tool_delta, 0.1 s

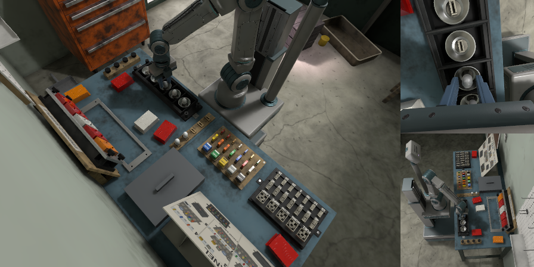R -123 819 694, 0 100 0, 77 0 64, 32. Base. Camera 873, 4 88 47, 100 -5 0

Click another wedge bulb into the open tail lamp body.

R500500493500500500500 B500500500
